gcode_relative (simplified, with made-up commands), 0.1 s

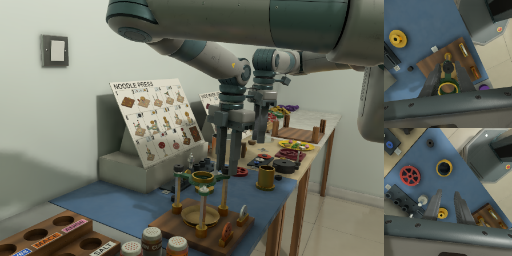R 414 -222 190, 0 0 -100, -61 79 0, 32. L 427 33 157, 0 0 -100, -91 41 0, 36. Base. Camera 151 808 449, 44 -87 -22, -89 -46 5

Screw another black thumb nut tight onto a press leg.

T2 G91 G1 X0.3 Y0.6 Z0.1 A-0.1 B-0.4 C11.3 S36.0
